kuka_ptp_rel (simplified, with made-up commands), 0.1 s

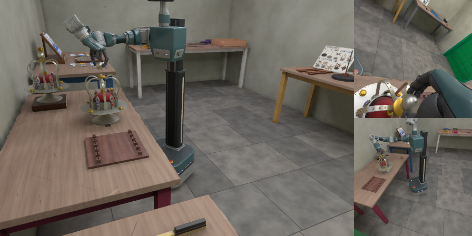R joints 85 24 -62 63 111 -101 -70, 580 -43 1053, 0 0 -100, -44 90 0, 31, tips 15 23 124, 24 69 125, 6 69 125, -10 43 56, -22 42 51. Torso joints 659. Base. Camera 1420 993 1308, -77 -49 -40, -55 84 3

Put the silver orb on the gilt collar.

PTP_REL {A1 0.10, A2 -0.39, A3 -0.03, A4 -0.48, A5 -0.12, A6 0.01, A7 -0.10}
GRIP(15.8)
